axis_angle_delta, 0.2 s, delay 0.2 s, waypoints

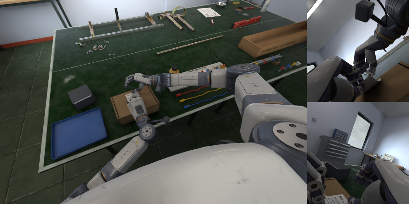R 603 -80 889, 16 68 -72, 59 52 62, 34, tips 15 22 124, 21 71 125, 4 72 125, -12 72 121, -27 74 110. L 508 -84 886, 76 5 -64, -64 1 -77, 0, tips 15 -42 124, 24 -54 125, 6 -53 125, -10 -43 56, -22 -41 51. Base. Camera 117 -27 1424, 53 -22 -82, -38 -93 0

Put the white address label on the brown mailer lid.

right position: -0.1 0.7 -2.2; rotation: 0.49 0.87 -0.03 0.5; gripper: 3.3; thumb: 0.0 0.0 0.0; index: 0.0 0.0 0.0; middle: 0.0 0.0 0.0; ring: 0.0 0.0 0.0; little: 0.0 0.0 0.0
left position: -0.4 0.0 -1.0; rotation: 0.72 0.68 0.12 0.1; thumb: 0.0 0.3 0.0; index: 0.0 -0.3 0.0; middle: 0.0 -0.4 0.0; ring: 0.0 0.0 0.0; little: 0.0 0.0 0.0
base: 0.0 0.0 0.0
